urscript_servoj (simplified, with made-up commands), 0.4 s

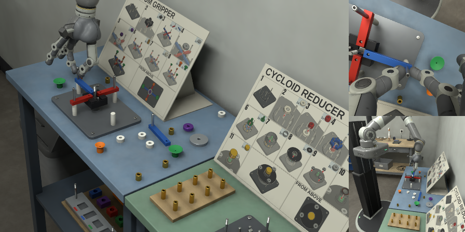R joints -73 55 -45 116 -108 -55 56, 398 251 99, -16 -7 -98, -61 79 5, 5, tips 0 -14 176, 30 97 176, 0 14 178, -30 107 171. Torso joints 920. Camera 224 -1316 962, 25 80 -55, 96 -27 5
servoj([-1.2752, 0.9558, -0.7818, 2.0324, -1.8897, -0.9637, 0.9804])
rq_move(247)
set_thumb([0.000, -0.014, 0.176])
set_index([0.030, 0.097, 0.176])
set_middle([0.000, 0.014, 0.178])
set_ring([-0.030, 0.107, 0.171])
set_torso([0.920])

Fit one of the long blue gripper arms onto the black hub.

servoj([-1.2907, 0.9278, -0.8044, 2.0418, -1.9108, -0.9835, 1.0015])
rq_move(224)
set_thumb([0.000, -0.022, 0.176])
set_index([0.030, 0.113, 0.166])
set_middle([0.000, 0.019, 0.178])
set_ring([-0.030, 0.117, 0.164])
